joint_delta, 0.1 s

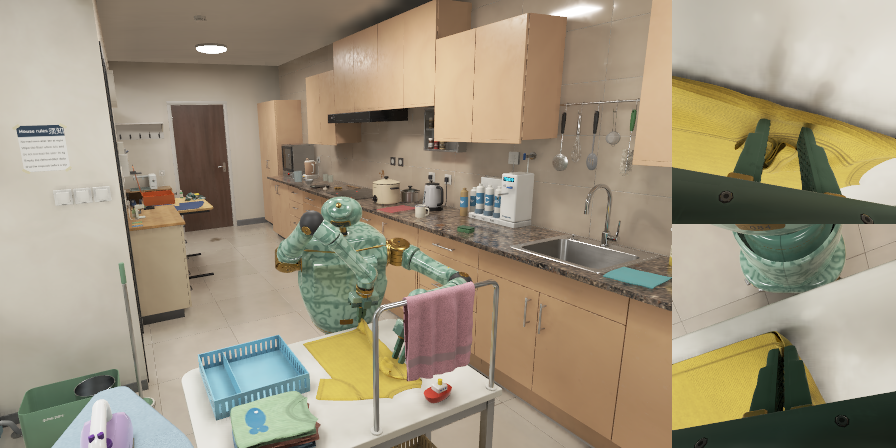R joints 151 -15 -124 113 -48 54 -126, 305 39 61, -19 -11 -98, -23 97 -6, 4. L joints 85 43 -73 102 107 -84 9, 563 129 29, 14 -40 -90, 94 34 0, 28. Torso joints 197. Base. Camera 1888 -213 824, -97 10 -22, 11 99 -3

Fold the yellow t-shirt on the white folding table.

R506461515468503536506502 L500500500501500500500500
